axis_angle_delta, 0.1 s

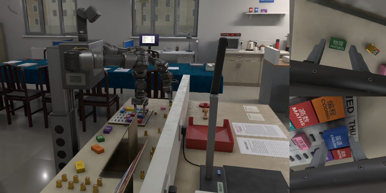R 395 64 53, -2 -12 -99, 99 -13 -1, 48. L 614 516 38, 22 -2 -97, -8 -100 0, 54. Base. Camera 572 -1646 678, -8 96 -28, 100 8 0

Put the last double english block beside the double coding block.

right position: 0.0 0.0 -1.0; rotation: 0.32 -0.59 -0.74 0.2; gripper: 3.9
left position: 0.0 0.0 -1.4; rotation: 0.48 -0.64 0.60 0.1
base: 0.0 0.0 0.0
